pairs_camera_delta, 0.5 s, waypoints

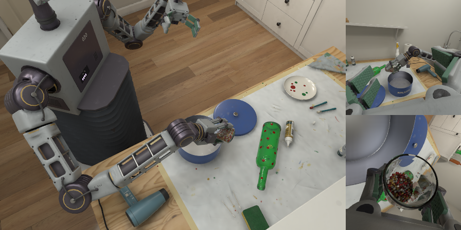R 193 63 999, 72 1 69, 40 -83 -39, 63. L 38 -329 987, 18 85 -49, -93 -1 -36, 112. Camera 1018, -4 -55 -83

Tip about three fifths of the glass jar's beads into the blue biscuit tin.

R: position x=-3 y=-12 z=+7 rotation rx=-5.7 ry=+9.7 rz=-15.5 grip=-9 | L: position x=+0 y=+0 z=+0 rotation rx=+0.0 ry=+0.1 rz=+0.0
